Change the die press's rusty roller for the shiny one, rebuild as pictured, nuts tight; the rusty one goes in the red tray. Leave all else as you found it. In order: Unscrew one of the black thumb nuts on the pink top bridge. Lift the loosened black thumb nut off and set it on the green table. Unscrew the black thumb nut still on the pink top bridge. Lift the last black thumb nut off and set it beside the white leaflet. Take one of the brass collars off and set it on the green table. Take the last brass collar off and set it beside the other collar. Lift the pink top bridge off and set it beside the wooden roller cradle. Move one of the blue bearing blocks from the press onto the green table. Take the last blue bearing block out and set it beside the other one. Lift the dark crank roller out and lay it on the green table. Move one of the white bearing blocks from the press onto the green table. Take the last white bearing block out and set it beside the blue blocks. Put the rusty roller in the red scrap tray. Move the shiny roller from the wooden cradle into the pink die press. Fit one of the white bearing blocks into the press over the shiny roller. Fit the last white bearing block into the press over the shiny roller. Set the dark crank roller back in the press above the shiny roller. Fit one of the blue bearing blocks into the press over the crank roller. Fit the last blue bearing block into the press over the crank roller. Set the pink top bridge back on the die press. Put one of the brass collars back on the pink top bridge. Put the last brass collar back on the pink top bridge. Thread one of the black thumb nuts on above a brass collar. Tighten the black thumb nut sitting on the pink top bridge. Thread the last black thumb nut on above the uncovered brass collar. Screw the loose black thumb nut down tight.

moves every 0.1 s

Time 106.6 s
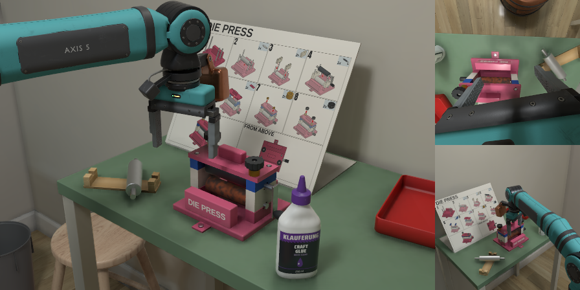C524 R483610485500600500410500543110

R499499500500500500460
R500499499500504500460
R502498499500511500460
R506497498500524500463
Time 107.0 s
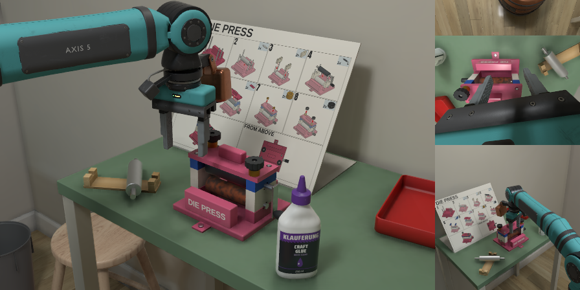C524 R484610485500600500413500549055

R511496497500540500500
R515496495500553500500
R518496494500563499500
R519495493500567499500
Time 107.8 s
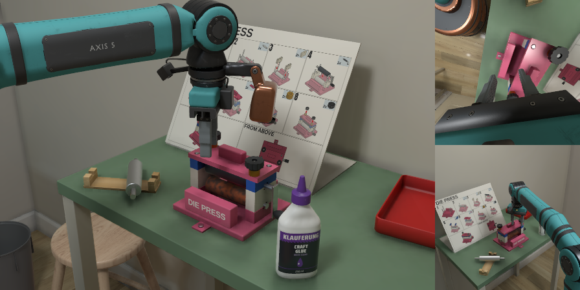C524 R496608482500600500527500596047

R520495494499570500500
R520495495499570500500
R520495494499570500500
R521495494500569500500
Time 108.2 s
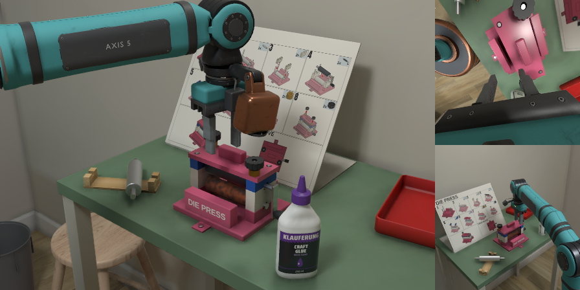C524 R503607480500600500586500550047

R520496494500569500500
R520495494500569500500
R520495494500570500500
R519495494500565500500
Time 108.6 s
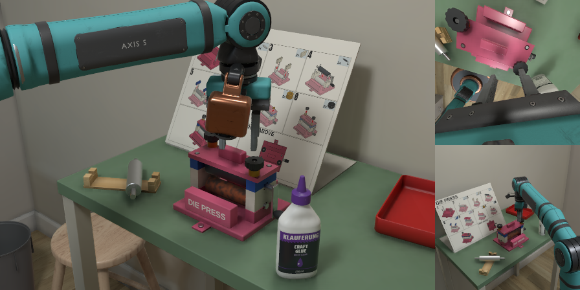C524 R510605478500600500597500477047

R516496495500557500500
R512496496500545500500
R509497497500533500500
R507498498500524500500
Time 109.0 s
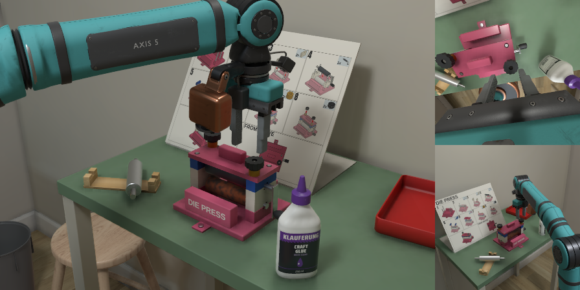C524 R514605477500600500574500433047

R505498498500520500500
R503497498500516500500
R502497498500513500500
R501498499500509500500
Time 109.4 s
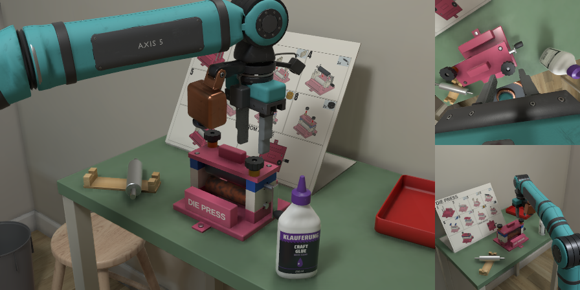C524 R516604477499600500561500421047

hold
hold
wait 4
R498498499
R497497499
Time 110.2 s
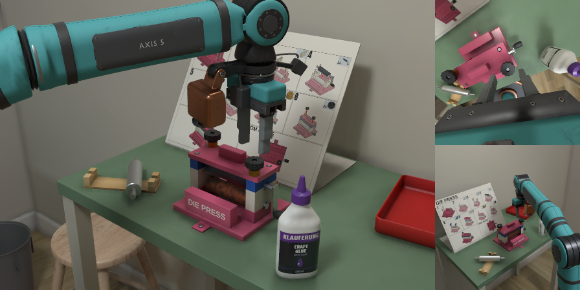C524 R516604477499600500559500419047

hold
hold
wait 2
R499504499
R499510499
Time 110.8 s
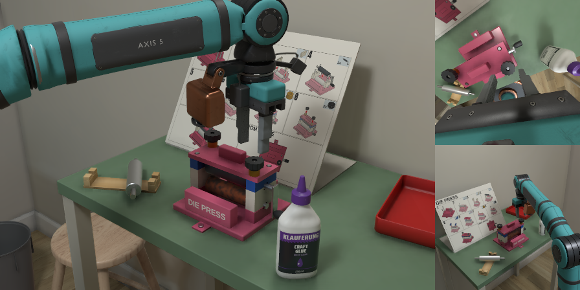C524 R515604477499600500559500419047

R500520500
R501526500
R500525500
R500519500
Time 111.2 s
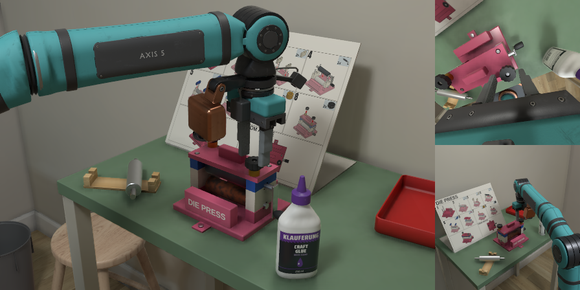C524 R516612477499600500559500419047

R499510499
R499504499
hold
hold
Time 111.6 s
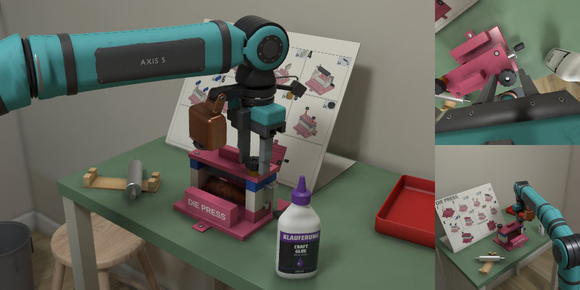C524 R516615477499600500559500419047

hold
R498499500500500499479
hold
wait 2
R499498500500496500500
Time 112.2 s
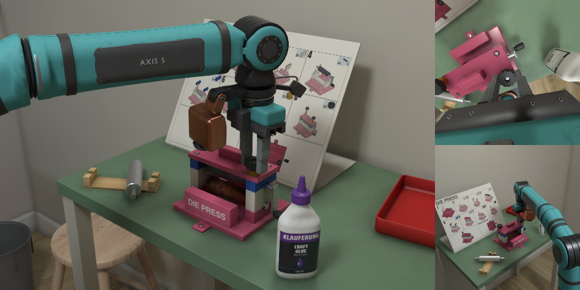C524 R516615477500600500559500419034

R499498500500477500500
R499498500500454500490
R499498500500435500500
R499498500500427500500
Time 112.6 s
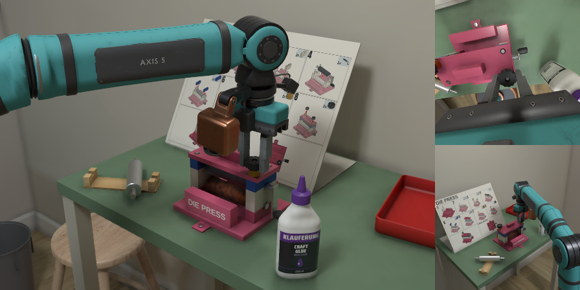C524 R516615477500600500584500446033

R498498500500425500500
R498498500500424500500
R498498500500424500500
R498498500500424500500
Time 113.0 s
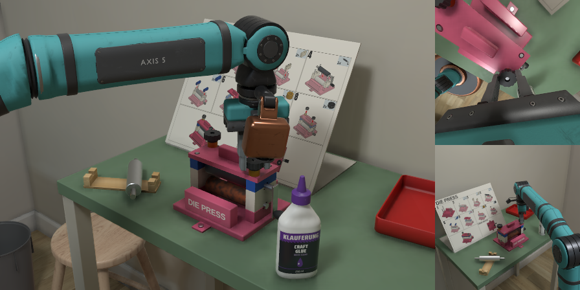C524 R516615477500600500597500525033

R498498500500424500500
R498498500500423500500
R497498500500423500500
R497498500500423500500
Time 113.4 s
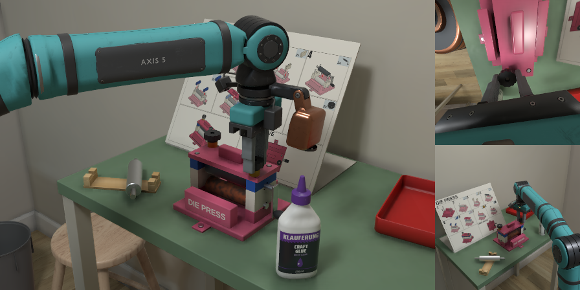C524 R517615477500600500546500589033

R497498500500424500500
R497498500500424500500
R497498499500424500500
R497498499500424500500
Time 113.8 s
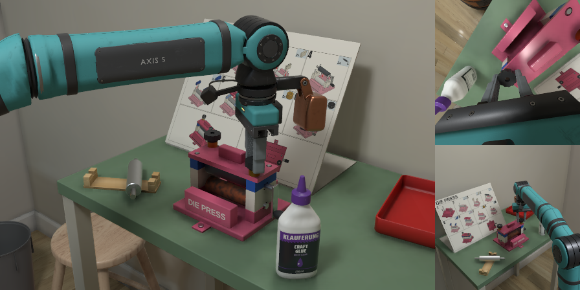C524 R517615477500600500465500594033

R497498499500424500500
R497498499500424500500
R497498499500423500500
R497498499500423500500
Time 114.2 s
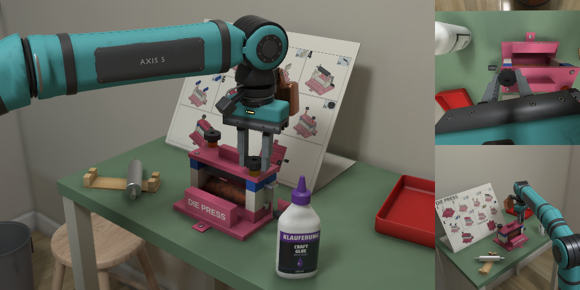C524 R516615477500600500407500537033

R498498499500423500500
R498498499500424500500
R498498499500424500500
R498498499500424500500
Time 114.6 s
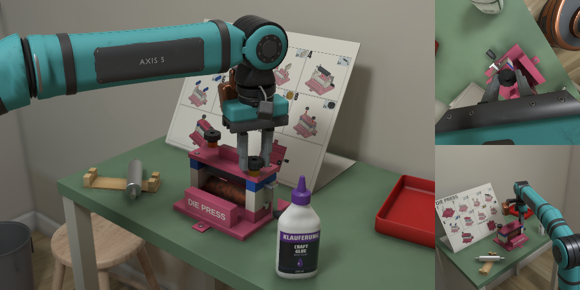C524 R516615477500600500410500456033

R498498499500424500500
R498498499500424500500
R498498499500424500500
R498498499500428500500
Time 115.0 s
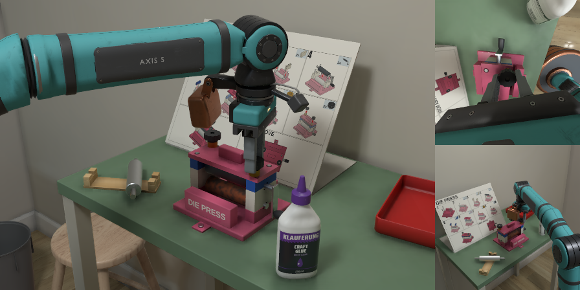C524 R516615477500600500473500404033

R499498499500447500500
hold
hold
hold
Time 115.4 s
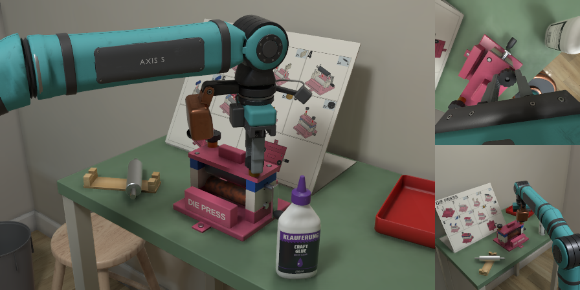C524 R516615477500600500518500402033

R499498499500499500500
hold
hold
R499498500500500500511
hold
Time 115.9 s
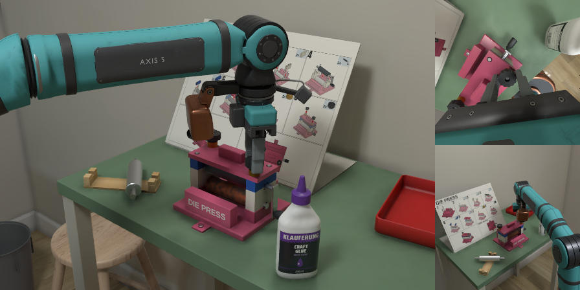C524 R516614477500600500519500402044

hold
R498499500
R498499499500512500500
R498499499500535500500
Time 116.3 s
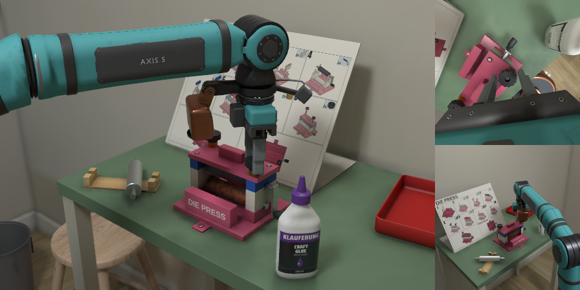C524 R516615477500600500517500401044

R499498499500556500500
R499498500500569500500
R499498500500574500500
R498499500500575500500
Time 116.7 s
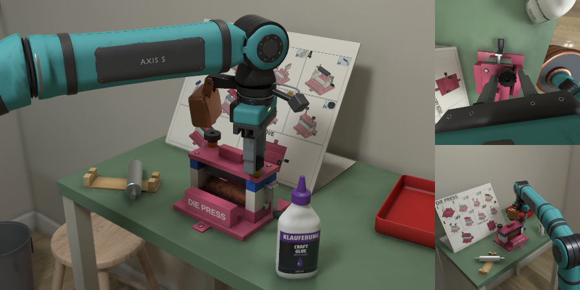C524 R516614477500600500453500412044

R498499499500576500500
R498499499500576500500
R499498499500576499500
R499498499500576499500
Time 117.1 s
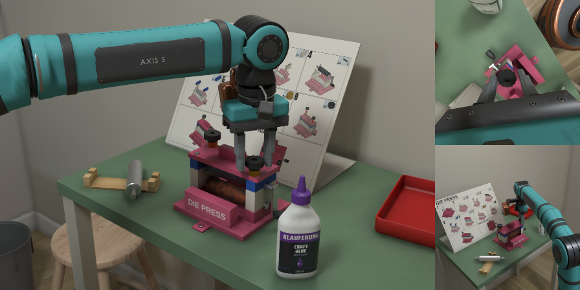C524 R516615477499600500403499476044

R499498500500576499500
R498499500500576500500
R498499500500576500500
R498499499500576500500
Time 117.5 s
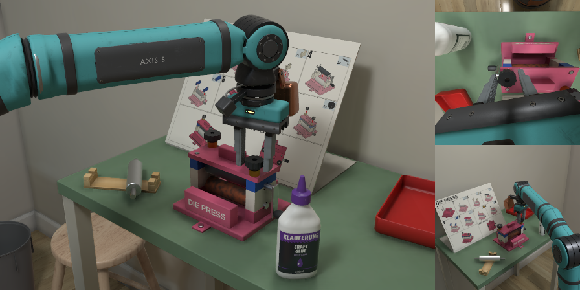C524 R516615477500600500417500556044

R499498499500576499500
R499498499500576499500
R499498500500576500500
R498499500500575500500
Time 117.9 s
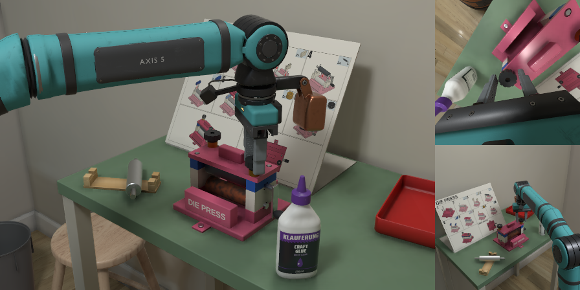C524 R516614477500600500486500599044

R498499500500575500500
R498499500500576500500
R499498499500576500500
R499498499500576500500
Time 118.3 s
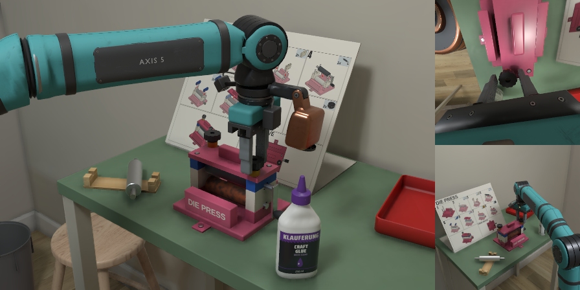C524 R516615477500600500564500577044

R499498499499576500500
R498499500499576500500
R498499500500576500500
R499499500500576500500
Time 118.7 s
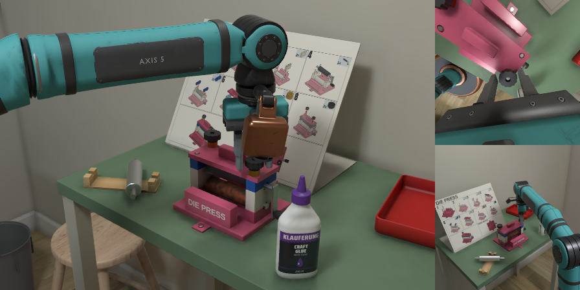C524 R516615477500600500600500504044

R499498499500576500500
R499498499500576500500
R499499500500563500500
R499498500500541500500
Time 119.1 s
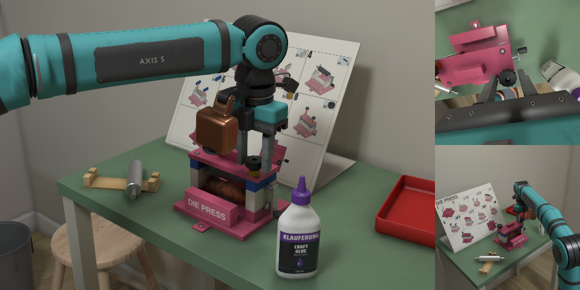C524 R516615477500600500572500430044

hold
hold
R498499499501501500482
hold
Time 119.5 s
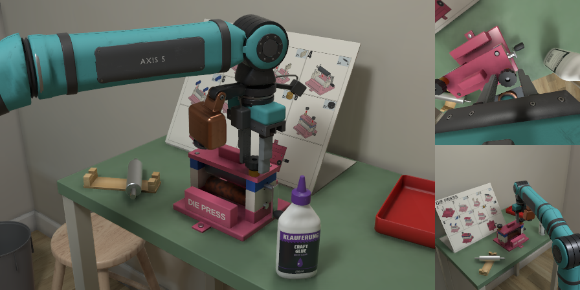C524 R516614477500600500559500419040

hold
R498499499500500500500
R498499499500487500500
R498498500500465500500
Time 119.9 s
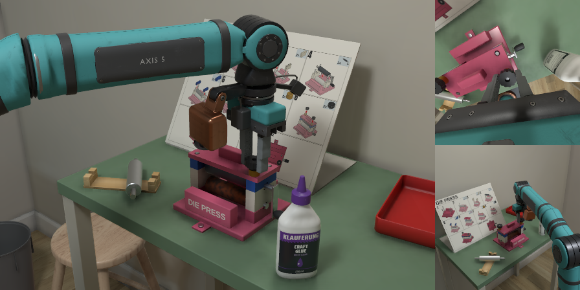C524 R516615477500600500563500422034

R498498500500444500490
R498498500500431500500
R498498500500426500500
R498498499500424500500
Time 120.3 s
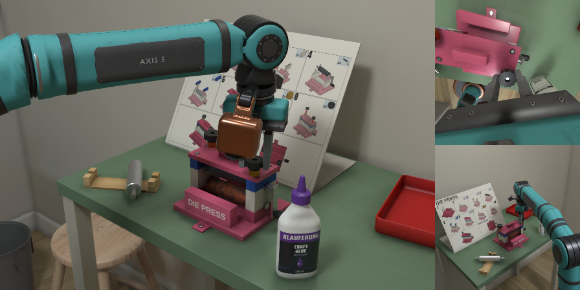C524 R516614477500600500599500484033

R498498499500423500500
R498498499500423500500
R498498500500424500500
R498498500500424500500
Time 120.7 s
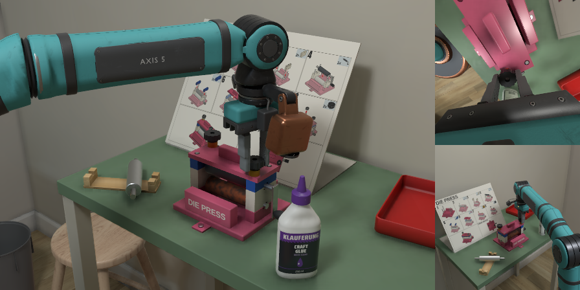C524 R516614477500600500578500562033

R498498500500424500500
R498498500500423500500
R498498499500423500500
R498498499500423500500
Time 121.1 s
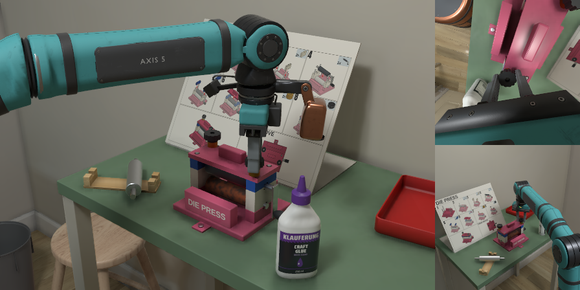C524 R516614477500600500506500600033

R498498499500424500500
R498498499500424500500
R498498499500424500500
R498498499500424500500
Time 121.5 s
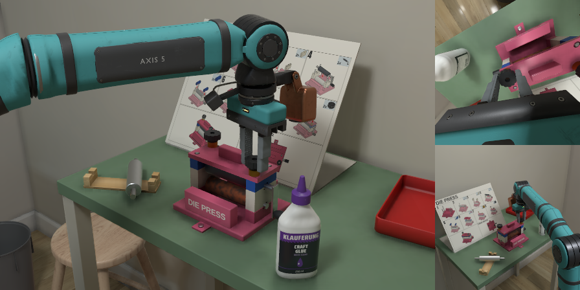C524 R516614477500600500430500572033

R498498499500424500500
R498498499500423500500
R498498499500423500500
R498498499500423500500
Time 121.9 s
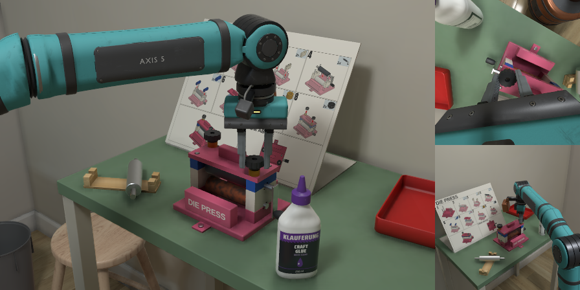C524 R516614477500600500400500496033

R498498499500424500500
R498498499500424500500
R498498499500424500500
R498498499500424500500
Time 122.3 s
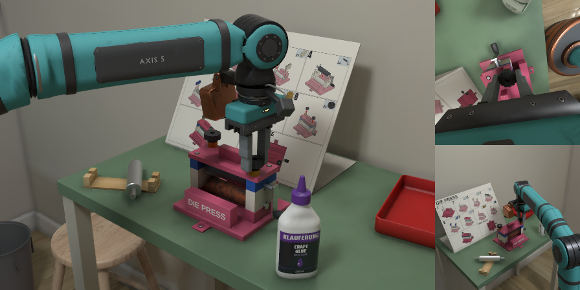C524 R516614477500600500436500423033

R498498499499424500500
R498498499499424500500
R498498499499436500500
R498498499499458500500
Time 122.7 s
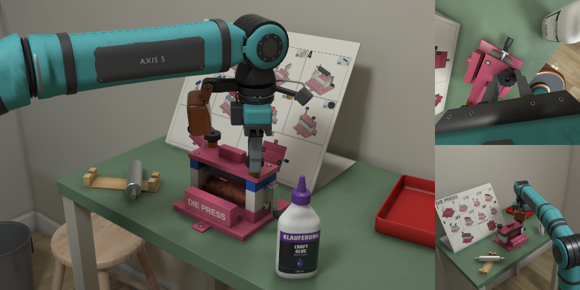C524 R516614477500600500509500400033

hold
hold
hold
hold
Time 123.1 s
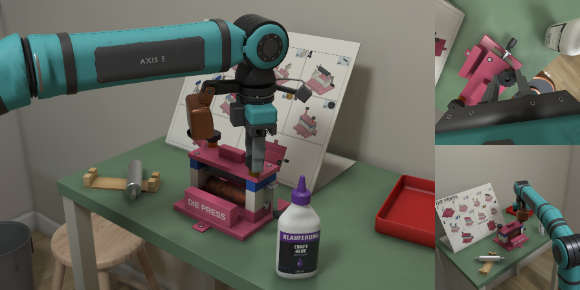C524 R516614477500600500520500402033

R498499499500501500511
hold
hold
hold
R499498500500504500500
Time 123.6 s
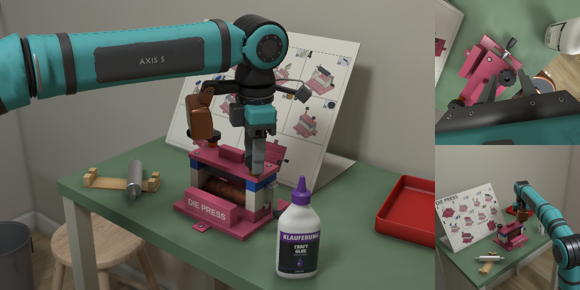C524 R516614477500600500519500402044

R499498500500523500500
R499498500500545500500
R499499500500563500500
R499499499500572500500
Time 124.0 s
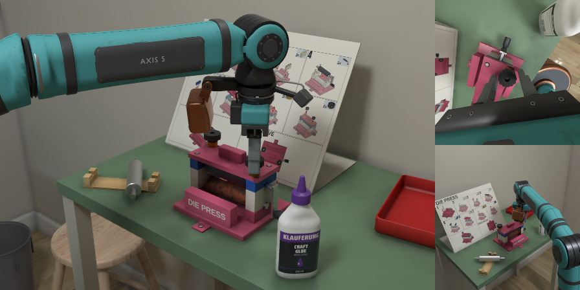C524 R516614477500600500482500402044

R498498499500574500500
R498498499500575500500
R498498500500575500500
R499498500500575499500
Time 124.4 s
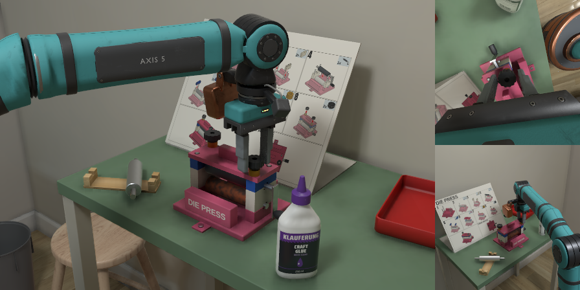C524 R516614477499600500416500446044

R499499500500575499500
R499499499500575499500
R498499499500576500500
R498498499500576500500
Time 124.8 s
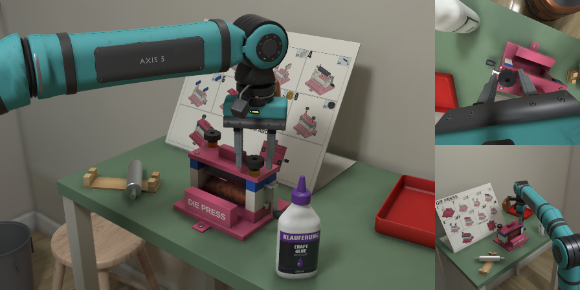C524 R516614477500600500403500525044

R498498500500576500500
R499498500500575499500
R499499500500575499500
R499499499500575499500
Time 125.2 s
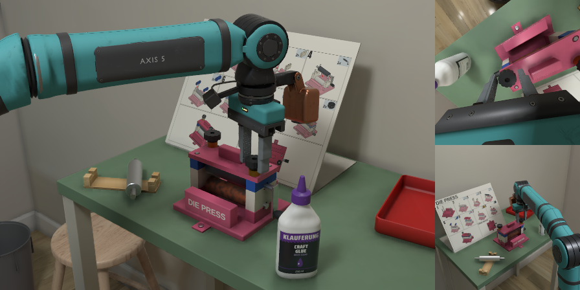C524 R516614477500600500454500589044

R498499499500575500500
R498498499500575500500
R498498500500575500500
R499498500500575500500
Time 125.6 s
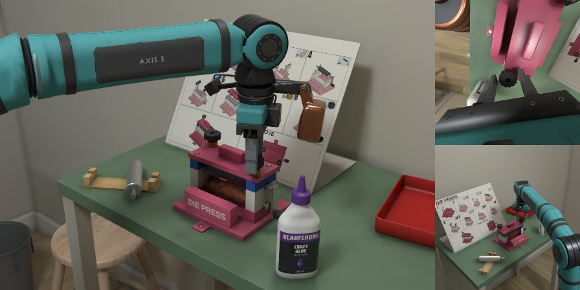C524 R516614477500600500534500594044

R499498500500575500500
R499499500500576500500
R499499499500576500500
R498499499500572500500
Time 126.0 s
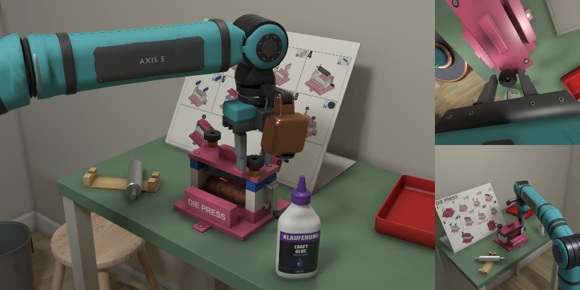C524 R516614477500600500592500538044

R498498499500552500500
hold
R499498500500511500500
R499499500500503500482
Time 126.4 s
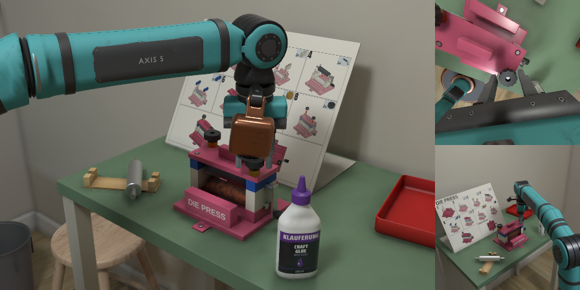C524 R516614477500600500600500494044

hold
hold
hold
R498499500500496500500
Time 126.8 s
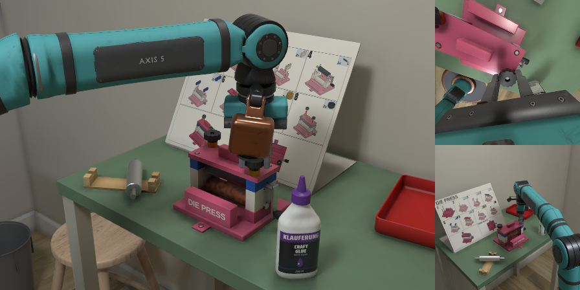C524 R516614477500600500600500493034

R498499500500477500490
R498499500500454500500
R498498500500436500500
R498498500500428500500
